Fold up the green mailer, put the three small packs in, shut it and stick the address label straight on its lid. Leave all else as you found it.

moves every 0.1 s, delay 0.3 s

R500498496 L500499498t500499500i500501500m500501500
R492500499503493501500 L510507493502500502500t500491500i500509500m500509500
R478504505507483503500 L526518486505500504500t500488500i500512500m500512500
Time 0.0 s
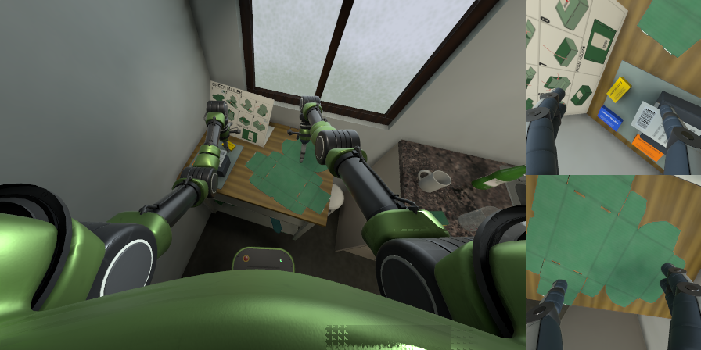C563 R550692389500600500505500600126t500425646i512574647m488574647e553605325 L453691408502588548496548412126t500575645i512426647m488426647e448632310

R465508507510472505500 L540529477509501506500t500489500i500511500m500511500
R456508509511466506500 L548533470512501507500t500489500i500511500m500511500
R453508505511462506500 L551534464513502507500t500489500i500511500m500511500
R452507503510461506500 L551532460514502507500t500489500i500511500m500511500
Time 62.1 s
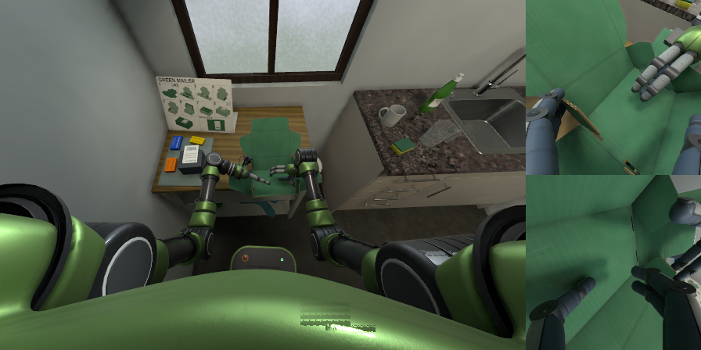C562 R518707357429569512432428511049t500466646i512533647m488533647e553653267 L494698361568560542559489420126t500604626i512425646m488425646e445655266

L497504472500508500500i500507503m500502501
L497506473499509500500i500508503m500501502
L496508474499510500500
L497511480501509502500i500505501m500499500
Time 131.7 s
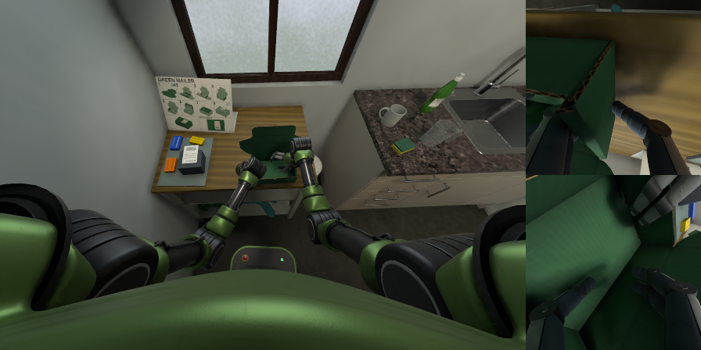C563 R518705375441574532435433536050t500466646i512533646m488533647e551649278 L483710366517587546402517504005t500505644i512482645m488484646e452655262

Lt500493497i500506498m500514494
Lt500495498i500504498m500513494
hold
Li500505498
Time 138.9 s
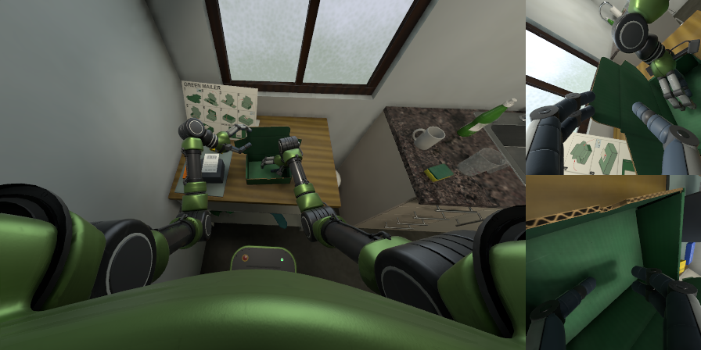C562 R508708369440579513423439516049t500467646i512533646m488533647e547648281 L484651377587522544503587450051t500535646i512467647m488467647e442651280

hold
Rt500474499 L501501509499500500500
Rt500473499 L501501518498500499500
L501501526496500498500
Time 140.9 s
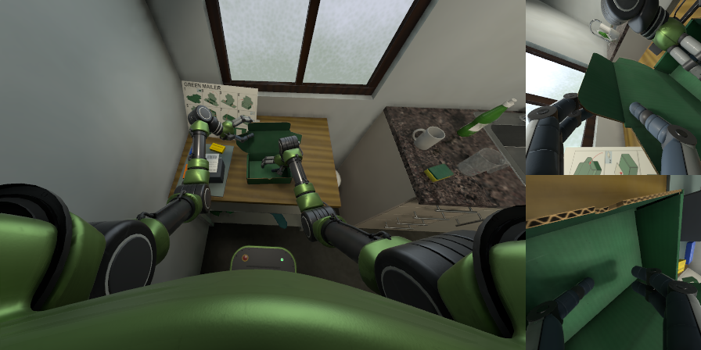C562 R508707370441579513422439516052t500464645i512533646m488533647e547648281 L487660395594520527489594467048t500531645i512464646m488467647e442641300

L503533503498500501500t500508501i500508500
Rt500479500 L502533500490498499500t500509501i500510500
Rt500480500 L501531499487497498500t500508501i500513499
L501523499489497498500t500501501i500505500m500501500
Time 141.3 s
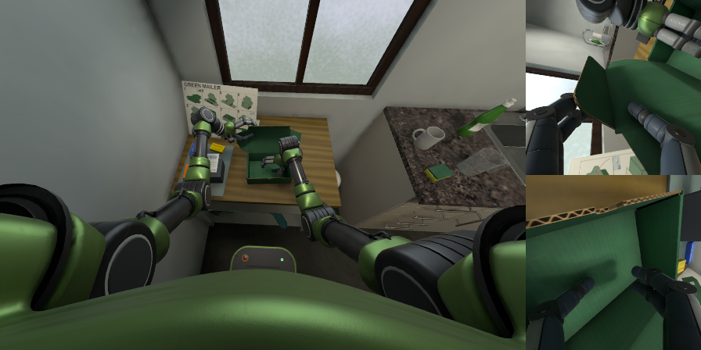C562 R508707370441579514422439516052t500464646i512533646m488533647e547648282 L487666398595520523484597483049t500530645i512460647m488467647e442639302

Rt500480501 L501512497494498500500t500492499i500505499m500506499
L502491490505500502500t500485497i500509499m500514498
Rt500480501 L502472483514503505500t500481494i500514497m500520496
L497460476519504505500t500505501i500506500m500504500
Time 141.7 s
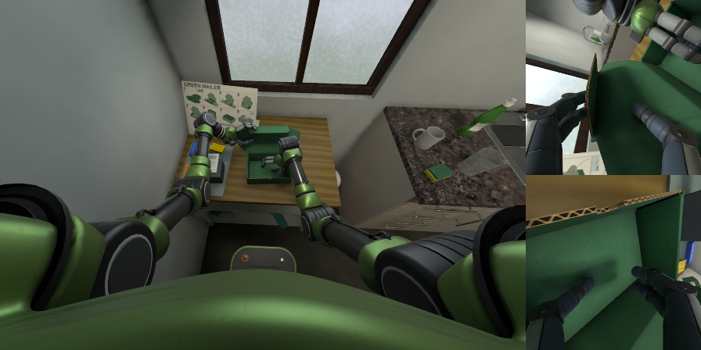C562 R508707370441579513422439516051t500465646i512533646m488533647e547648281 L487673398595520522487595472055t500534646i512461647m488462647e442638305

L488458474518504505500t500512502i500503500
L472467475513503503500
L460477479t500508501
L465488485t500502500i500499500
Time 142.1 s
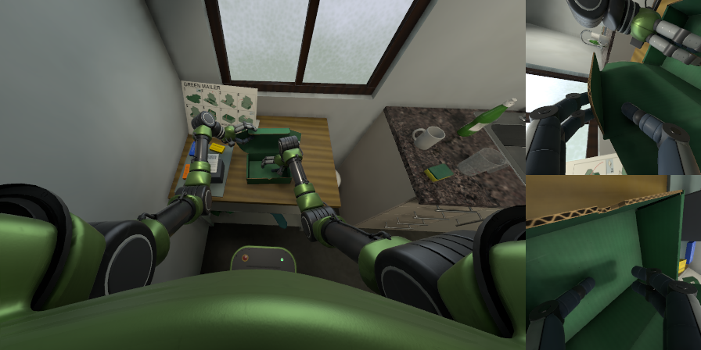C562 R508707370441579513422439516050t500466646i512533646m488533647e547648281 L487666393595521523482597484036t500524644i512468646m488472646e442642299

L478494491
L491498496
hold
Rt500480500
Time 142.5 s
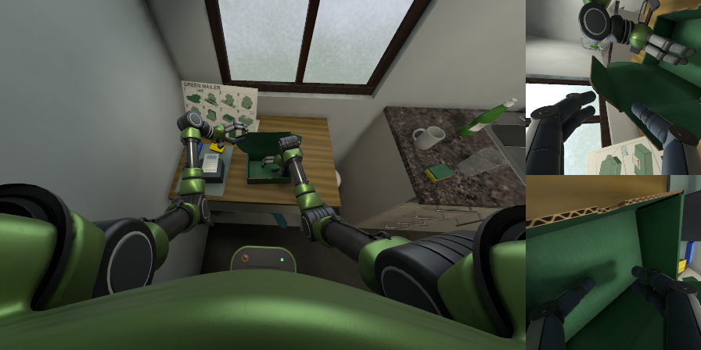C562 R508707370441579513422439516051t500465646i512533646m488533647e547648281 L477659387595521523480598493050t500535645i512467646m488467647e440645292

hold
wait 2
Rt500481501
L500500499
hold
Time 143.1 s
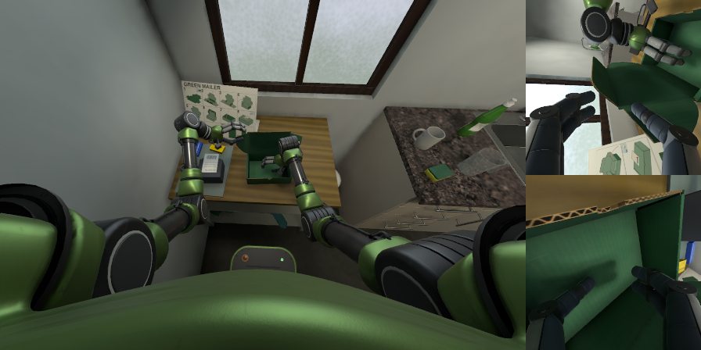C562 R508707370441579513422439516050t500465645i512533646m488533647e547648281 L475659386595521523480598493050t500534645i512467646m488467647e439646291

hold
R500489496t500500501i500495500m500495500 L488500496t500508500i500492500m500491500
R500468496t500503500 L476500494t500517500i500483500m500483500
R500447497t500505500i500495500 L466499491t500524500i500476500m500476500
R503435499502498501500t500506499 L463500490498498500500t500523500i500477500m500477500
R520444500507490500500i500498500m500498500 L466506494490488499500
R540458502514481498500t500508498i500493499m500493499 L471514501480477497500
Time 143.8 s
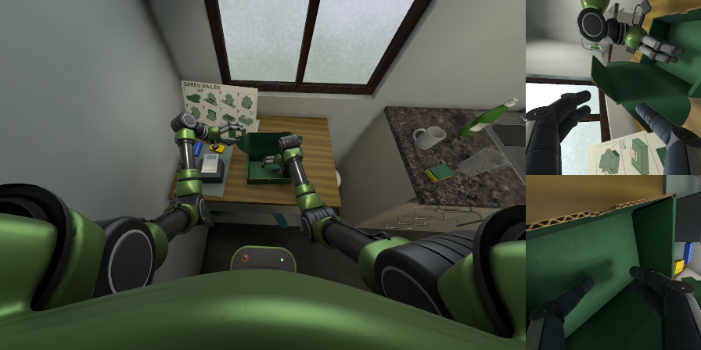C563 R508703368440579513422439517047t500465646i512530646m488529647e547648279 L471659385595521522480598493070t500544646i512457647m488457647e437646290

R557470504519473497500t500503500i500498500m500498500 L476521508472468496500
R565475505522469496500t500501500i500501500m500501500 L479524512468464495500
R568477506524468496500t500498501 L480525513466462495500
R569478505524468496500 L480525513466462495500
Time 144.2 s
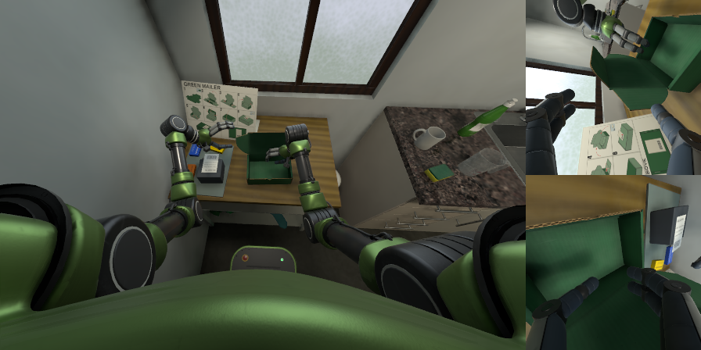C563 R515687369439579513421439502036t500472645i512525646m488525646e549648279 L461661384592523533484596479107t500563646i512439647m488438647e435646288

R569479506525467496500 L479525513465461496500
R567479508525466495500 L479525514465461496500
R562482518527464495500 L479524514465461496500
R553486530528463495500 L479524515465461495500
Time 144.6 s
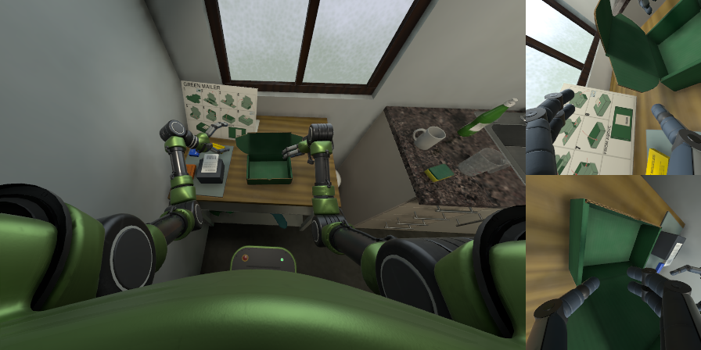C563 R535679371438578511425446462038t500472646i512527646m488527646e555650275 L454669389575534556504583444108t500563646i512438647m488438647e434648285

R537493546528464495500 L479524515466461495500
R522499554526467495500 L479525516466461495500
R510501544519477497500 L479524516466461495500
R504501527511487498500 L479524516465461495500
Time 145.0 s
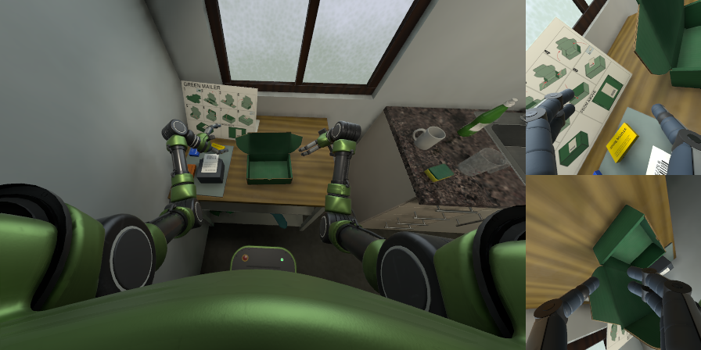C563 R553674377438578509446465424039t500472646i512528646m488528646e561650276 L447677394551555566535556425108t500563646i512438647m488438647e434647287

L481522515465461495500
L482521513466462496500
L484527512468464496500
L485532512471468496500
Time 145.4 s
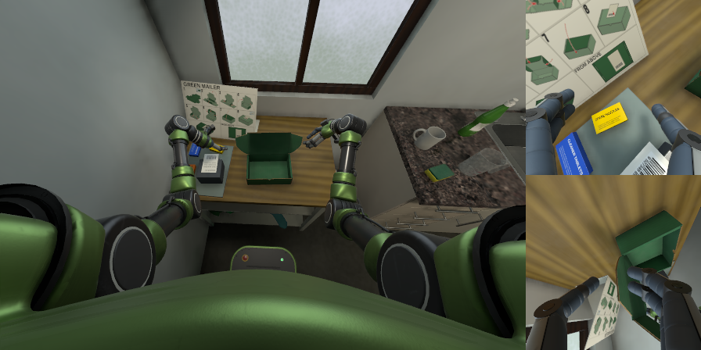C563 R557674389438578508466483408039t500472646i512528646m488528646e566645285 L439686399529576558568527432108t500563646i512438647m488438647e433643293

L490527508479477497500
L494516504
hold
hold
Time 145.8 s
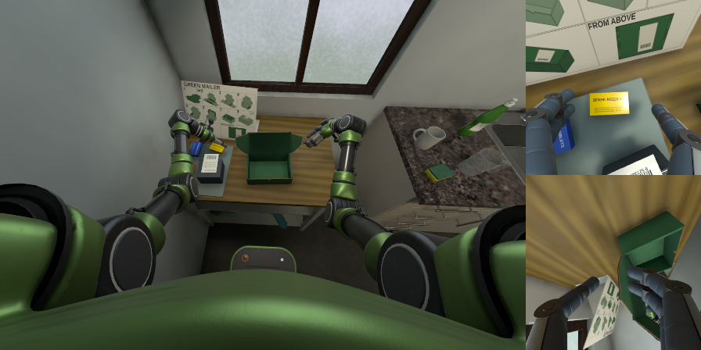C563 R557674390438578508467484407039t500472646i512528646m488528646e566645286 L434695404514592537590503457108t500563646i512438647m488438647e431635305

R500499498
hold
L500501499t500496500i500504500m500503500
L500511499500499500500t500495500
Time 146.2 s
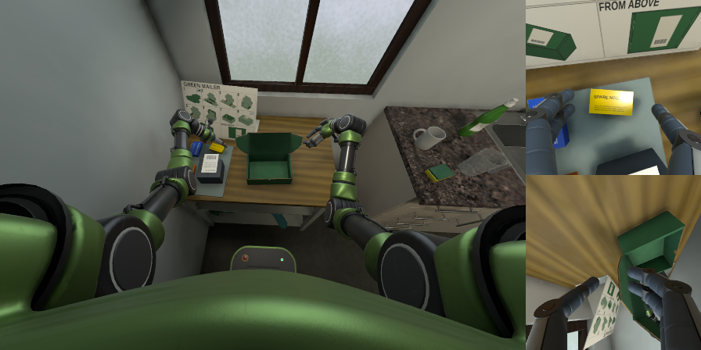C563 R557674390438578508467484407039t500472646i512528646m488528646e566645286 L433697404513594532593500463108t500563646i512438647m488438647e430631309

L499522499i500505500m500504500
L499528499t500495500i500505500m500504500
L499528499t500495500i500505500
L500523499t500495500i500505500m500504500
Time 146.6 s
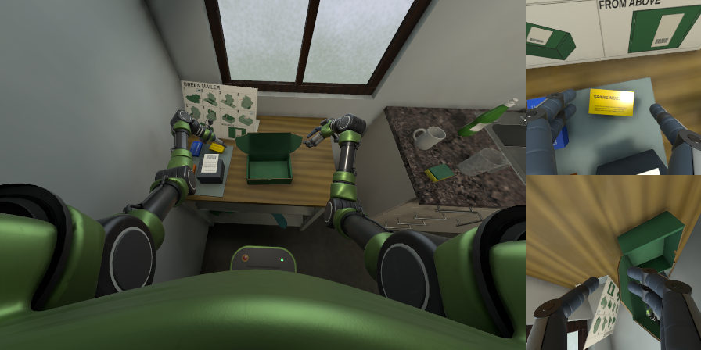C563 R557675390438578508467484407039t500472646i512528646m488528646e566645286 L433699404513594532593500464101t500560646i512441647m488440647e430631310

L500516499t500495500i500505500m500504500
L501510498t500495500i500505500m500504500
Lt500495500i500505500m500504500
Lt500495500i500505500m500504500
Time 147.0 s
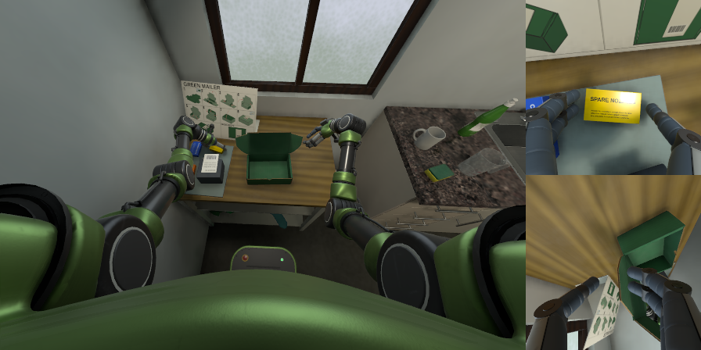C563 R557674390438578508467484407039t500472646i512528646m488528646e566645286 L433708404512594532593500464091t500554645i512447647m488444647e429628313

Lt500495500i500505500m500504500
Lt500495500i500505500m500504500
Lt500501500i500500501m500505500
Lt500501500i500499500
L500498498m500505500
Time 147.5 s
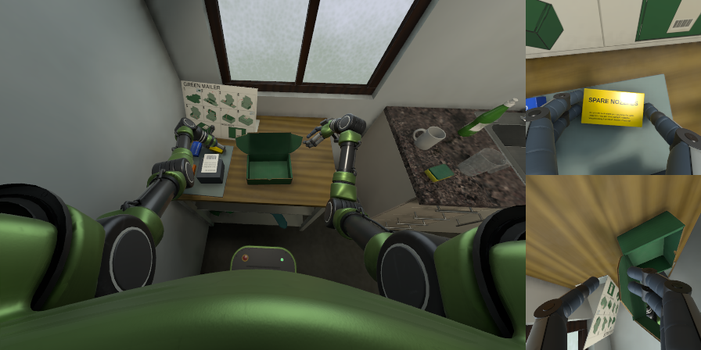C563 R557674390438578508467484407039t500472646i512528646m488528646e566645286 L433710404512594532593500464081t500548645i512452647m488448647e429626314

L500492498m500505500
L500484498m500505500
L500470499t500499500m500501500
L501456498t500494500i500503500m500502500
L504442493t500490500i500506500m500505500
L509435485501499500500t500489500i500508500m500507500
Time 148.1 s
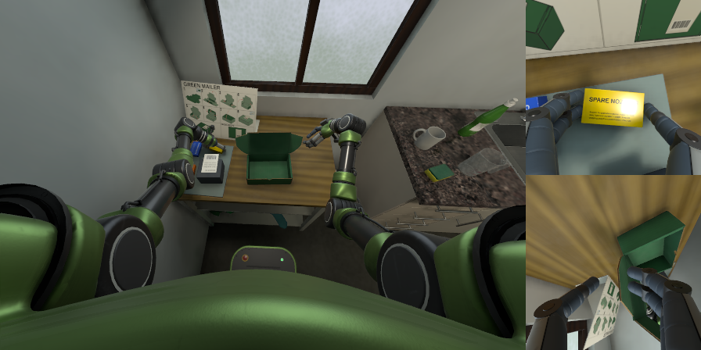C563 R557675390438578508467484407039t500472646i512528646m488528646e566645286 L433708404512594532593500464080t500549645i512451647m488453647e429627313

L520446466501497500500m500508500
L530463448502494500500t500490500i500509500m500510500
L539481433502492500500t500490499
L543491426502491499500
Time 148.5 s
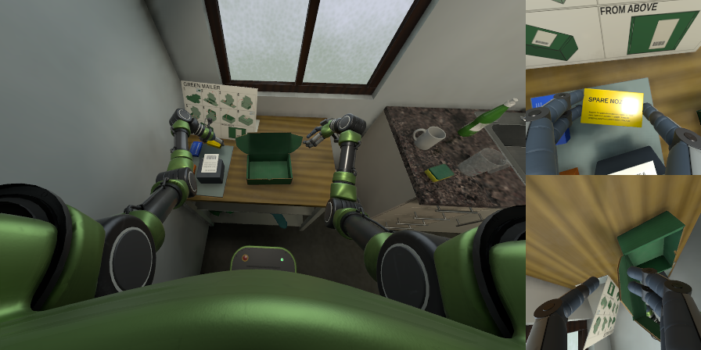C563 R557674390438578508467484407039t500472646i512528646m488528646e566645286 L434693403512594532594500465077t500547645i512452647m488452647e430633307

L548497425502491499500
L551500430503490499500
L561502445503490499500
L570503464503489499500
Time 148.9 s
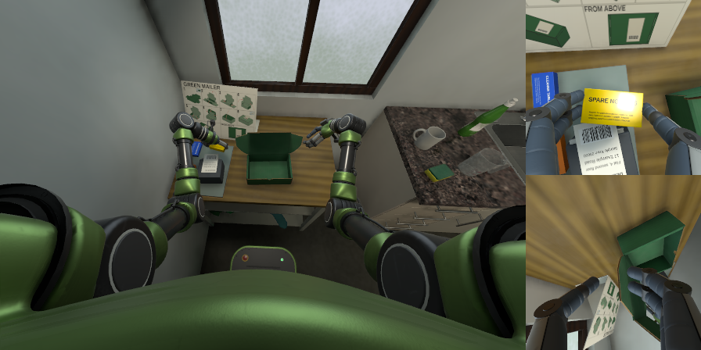C563 R557674390438578508467484407039t500472646i512528646m488528646e566645286 L443684386509593535596501471076t500546645i512453647m488453647e437647288

L578505485503490499500
L582506500503490499500
L584507509503491499500
L585507512503491498500
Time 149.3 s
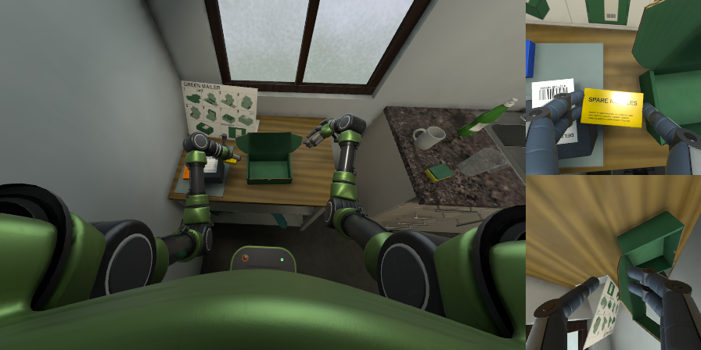C563 R557674390438578508467484407039t500472646i512528646m488528646e566644287 L461685369506592539598501482076t500546645i512453647m488453647e444654267

L585506514503491498500
L581506513503491498500
L561504510
L536502505502496499500
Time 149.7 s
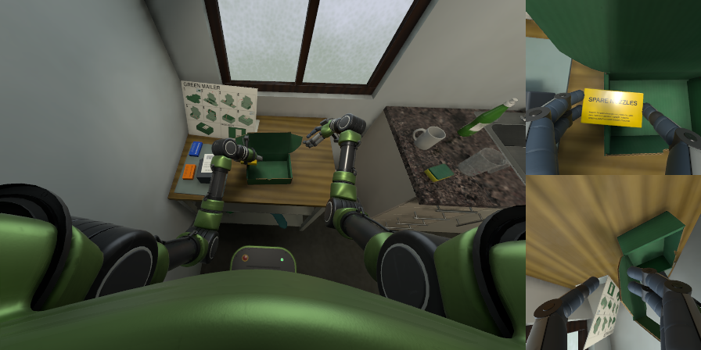C563 R557675390438578508467484407039t500472646i512528646m488528646e566644286 L486687370502591541600502493076t500546645i512453647m488453647e449654265

hold
hold
hold
hold
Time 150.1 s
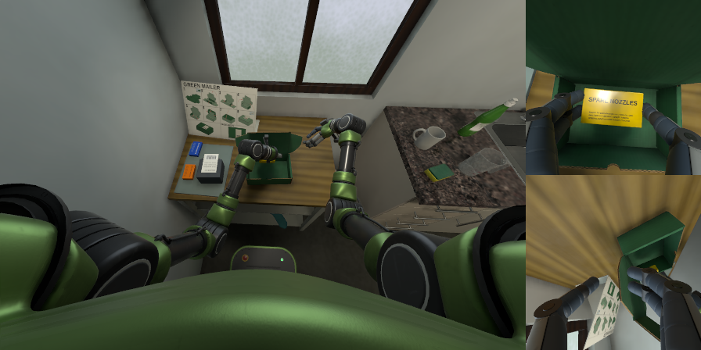C563 R556675390438578508467484407039t500472646i512528646m488528646e565644286 L506689373499590543600501501076t500546645i512453647m488453647e455653271

hold
hold
L499499499
L498499499
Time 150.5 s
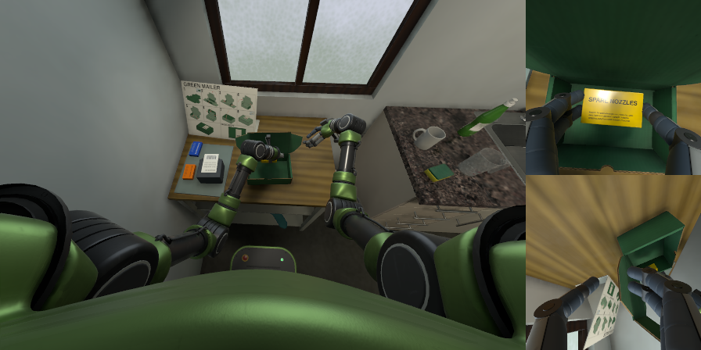C563 R557675390438578508467484407039t500472646i512528646m488528646e566644286 L508689374499590544600500501076t500546645i512453647m488453647e455653271

hold
hold
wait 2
L500519502495500500500
L501538504491500500500
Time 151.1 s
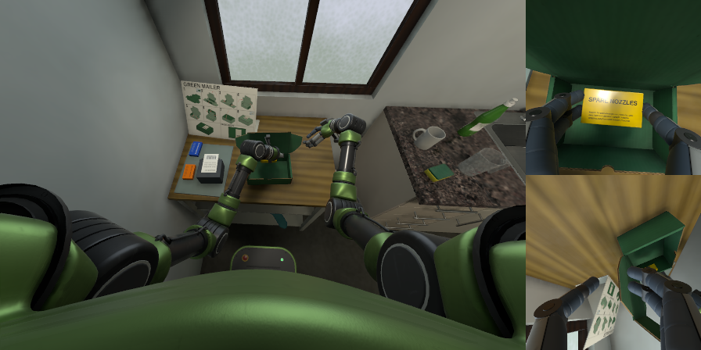C563 R557675390438578508467484407039t500472646i512528646m488528646e566645286 L508689374499590544600500501076t500546645i512453647m488453647e455653271

L501553505490500500500
L501555503492500500500
L500546501
L500535499
L499521499
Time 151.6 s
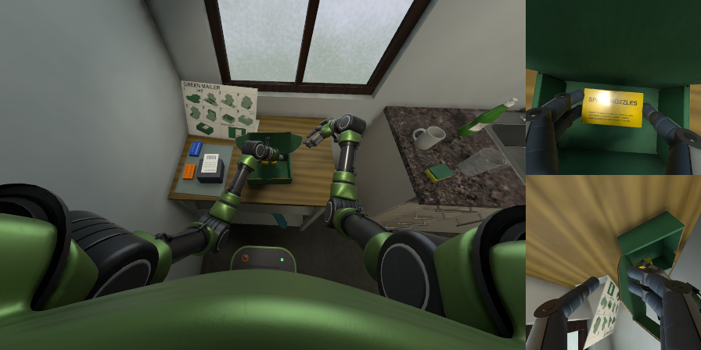C563 R557675390438578508467484407039t500472646i512528646m488528646e565645286 L508697375499593538600500501076t500546645i512453647m488453647e456652274

hold
hold
hold
hold
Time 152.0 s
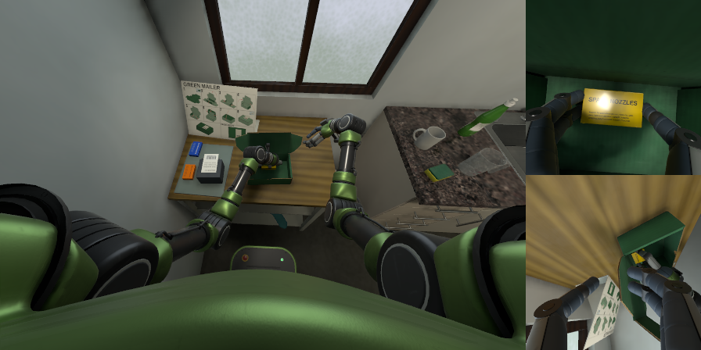C563 R556675390438578508467484407039t500472646i512528646m488528646e565645286 L508710375499594534600501501076t500546645i512453647m488453647e457651276

L499499499t500493500i500506500m500507500
L500498499t500498500i500502500m500502500
L500497499t500501500i500499500m500499500
L500495499t500502500i500498500m500498500
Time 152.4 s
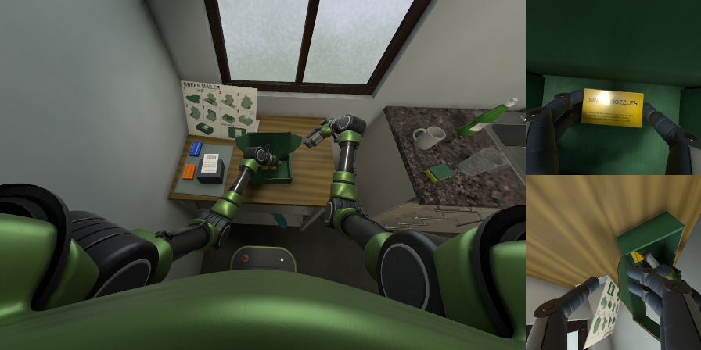C563 R557675390438578508467484407039t500472646i512528646m488528646e565645286 L508711375499594534600501501076t500546645i512453647m488453647e457651276

L499485499t500503500i500497500m500497500
L499474499t500504500i500496500m500496500
L499463497502500500500t500508500i500493500m500493500
L500457496505500500500t500506500i500496500m500496500
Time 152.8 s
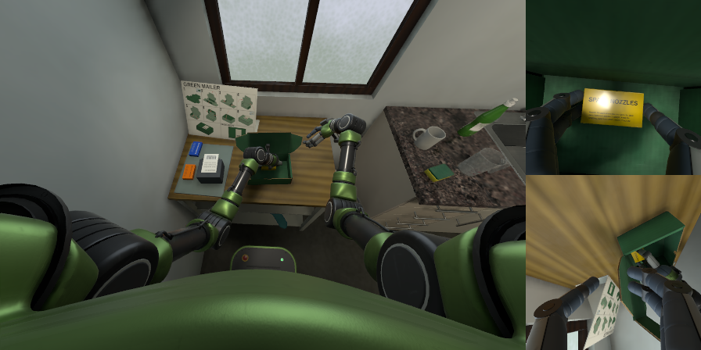C563 R557675390438578508467484407039t500472646i512528646m488528646e565644286 L508710375499594534600500501079t500548645i512451647m488452647e457651276

L500452493508500500500
L500452491509500500500
L499463493508500500500
L499478495
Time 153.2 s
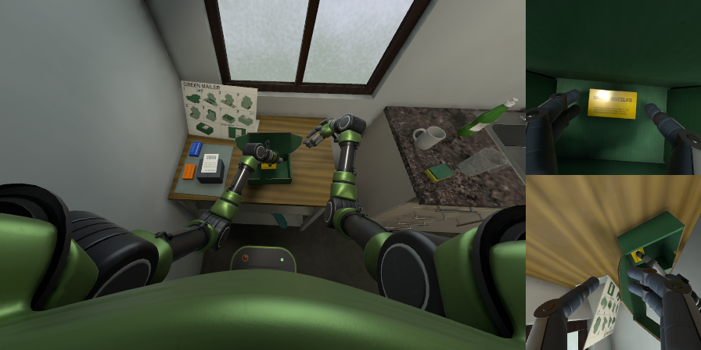C563 R557675390438578508467484407039t500472646i512528646m488528646e565644286 L508701375499593536600500501091t500555645i512446647m488446647e457651275

hold
hold
hold
hold
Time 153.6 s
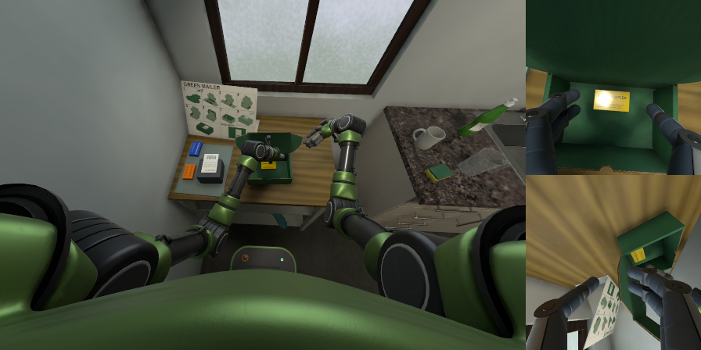C563 R557675390438578508467484407039t500472646i512528646m488528646e565645287 L508689373499590544600500501092t500556645i512446647m488446647e455653271

L474497494497489497500t500504500i500496500m500496500
L449495490495478495500t500510500i500489500m500489500
L427493486493469493500i500490500
L419492484492466492500t500507500
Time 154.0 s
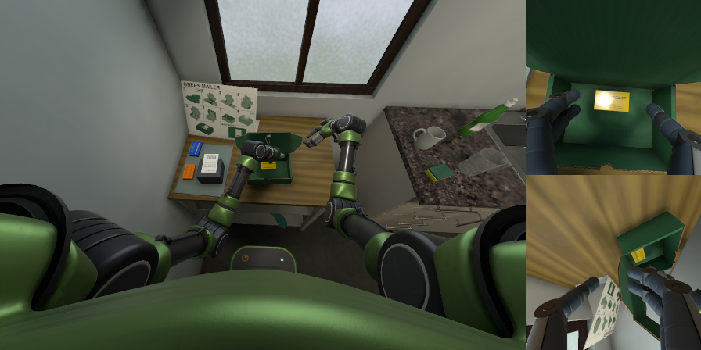C563 R557675390438578508467484407039t500472646i512528646m488528646e565644286 L508689373499590544600500501092t500556645i512446647m488446647e455653270

L415491483492464492500
L415491484492464492500
L415492485492463492500
L414493487492464492500
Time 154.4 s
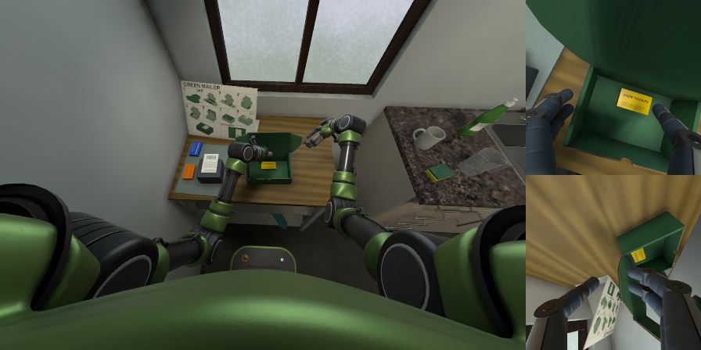C563 R557675390438578508467484407039t500472646i512528646m488528646e566644286 L490687370494593537596495527111t500565645i512436647m488436647e450655264

L414495491492464492500
L413496495491464492500
L412498498491463492500
L412498501491463492500
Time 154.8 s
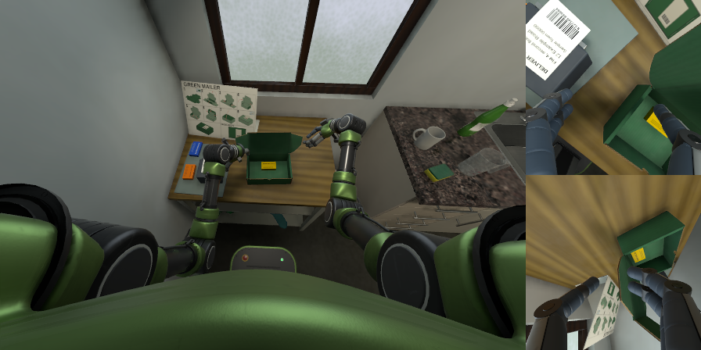C563 R557675390438578508467484407039t500472646i512528646m488528646e566644287 L464685365491596526578490562113t500566645i512436647m488435647e446656257

L411499502492463493500
L412499503492464493500
L412503502492465493500
L416510502493468493500
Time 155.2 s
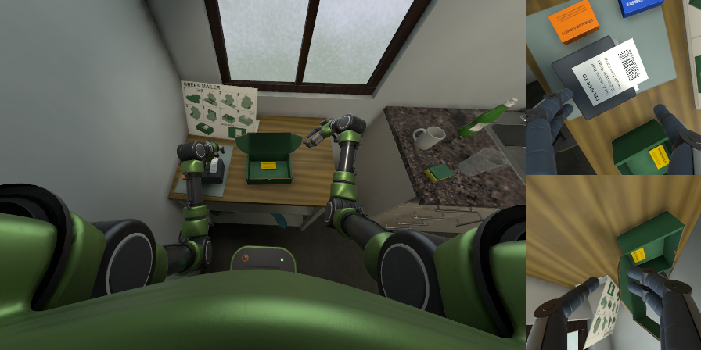C563 R557675390438578508467484407039t500472646i512528646m488528646e566644287 L438684364493599513548492587113t500566645i512436647m488435647e443656259

L434530501495477495500
L455548501497487498500
L476545500
hold
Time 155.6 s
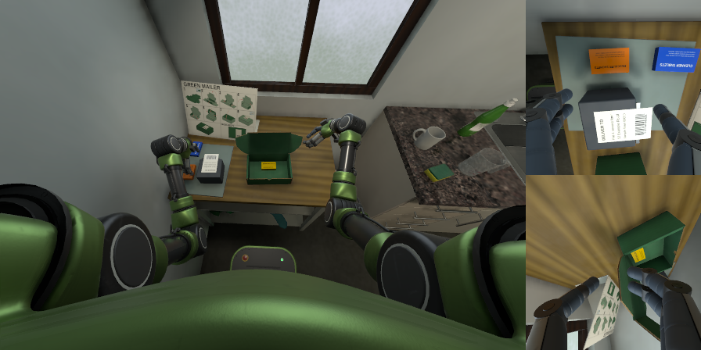C563 R557675390438578508467484407039t500472646i512528646m488528646e566644286 L411685365498600503512497599113t500566645i512436647m488435647e438654268

hold
hold
hold
hold
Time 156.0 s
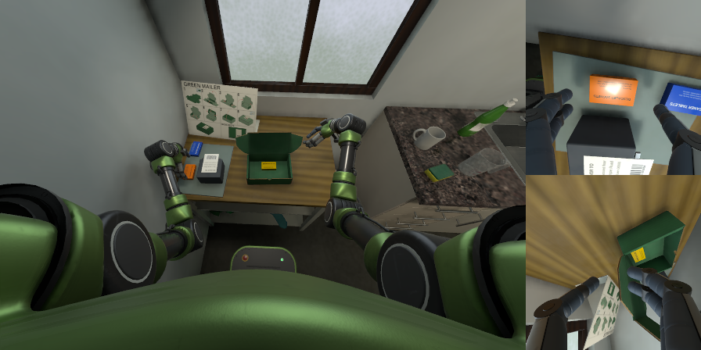C563 R557675390438578508467484407039t500472646i512528646m488528646e566644286 L400697366500600500501500600113t500566645i512436647m488435647e435653269

hold
hold
L501499499
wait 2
L500511498500501500500t500494500i500505500m500504500
L500523498
L499530498m500504500
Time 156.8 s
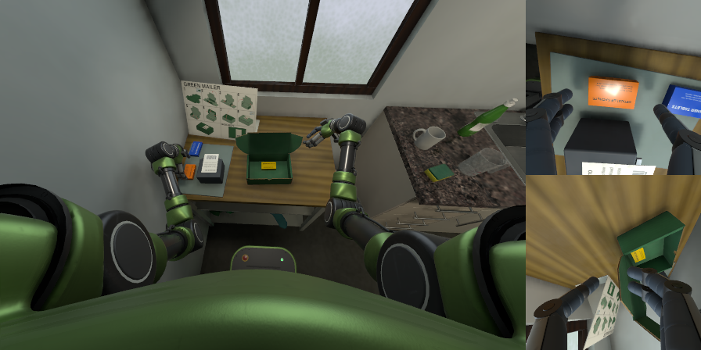C563 R557675390438578508467484407039t500472646i512528646m488528646e566644286 L400698366500600500501500600113t500566645i512436647m488435647e435653269

L500529498500501500500t500495500i500505500m500504500
L500523499t500495500i500505500m500504500
L500517499t500495500m500504500
L500510499t500495500i500505500m500504500
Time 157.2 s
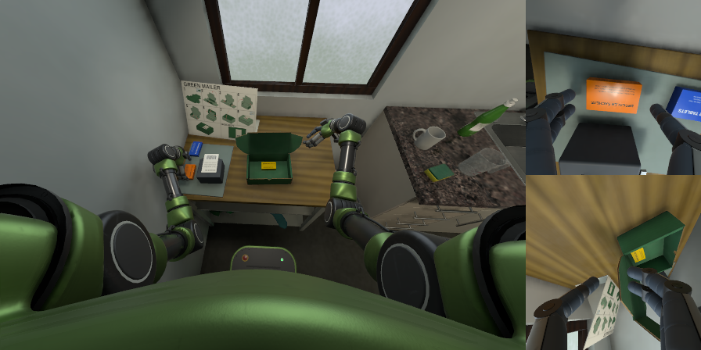C563 R557675390438578508467484407039t500472646i512528646m488528646e566644286 L400703365500600500502500600104t500561645i512440647m488439647e435653269

L500505499t500495500i500505500m500505500
Lt500495500i500505500m500505500
Lt500495500i500505500m500505500
Lt500494500i500505500m500505500
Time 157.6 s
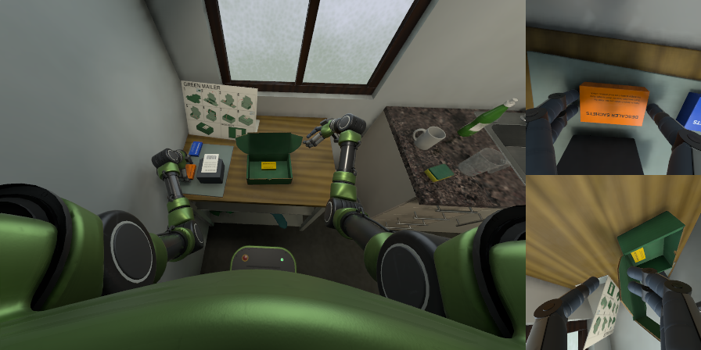C563 R557675390438578508467484407039t500472646i512528646m488528646e566645286 L400710365500600500502500600094t500555645i512445647m488443647e435653269

Lt500499500i500501500m500505500
Lt500499500m500501500
L500498499t500495500i500504500m500503500
L500492499t500490500i500507500m500505500
L500484499t500488500i500509500m500507500
L500470499
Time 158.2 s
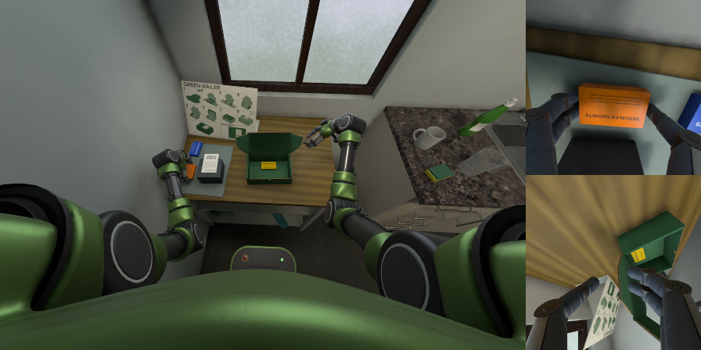C563 R557675390438578508467484407039t500472646i512528646m488528646e566644286 L400711365500600500502500600085t500551645i512449647m488449647e435653269

L501457499t500489500i500510500m500509500
L505441500
L514433499500501500500
L535443498500509500500
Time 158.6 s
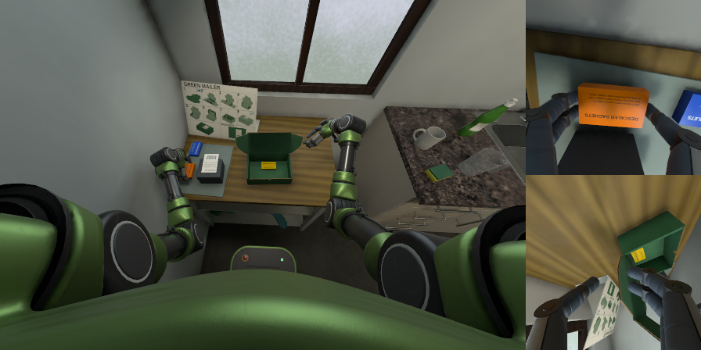C563 R557675390438578508467484407039t500472646i512528646m488528646e566644286 L400705365500600500502500600082t500549645i512449646m488449646e435653268

L557460497501518501500
L574479496501527501500
L583490496501533502500
L586496496501535502500
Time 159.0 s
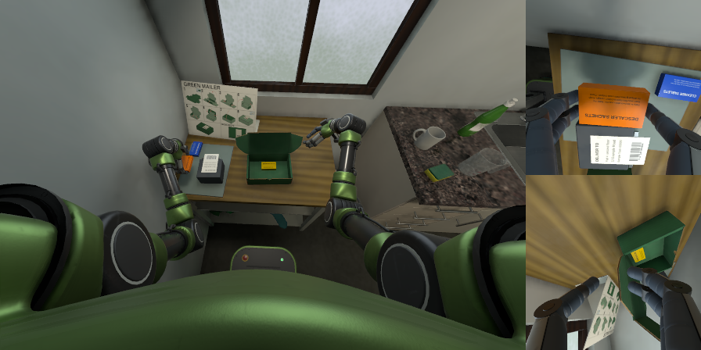C563 R557675390438578508467484407039t500472646i512528646m488528646e566644286 L405687365499600501506499600082t500549645i512450646m488450646e436653270

L587498496502536501500
L587500496502537501500
L587500495502537501500
L587502494502537501500
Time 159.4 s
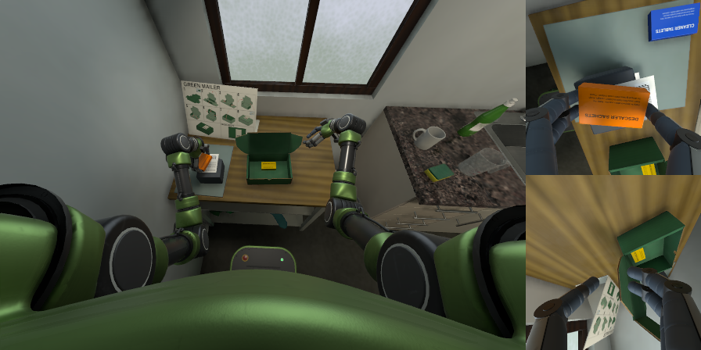C563 R557675390438578508467484407039t500472646i512528646m488528646e566645286 L430684364497600502539499592082t500549645i512450646m488450646e440654266

L588504492502537501500
L587505491502537501500
L587506490502536501500
L587507490501536501500
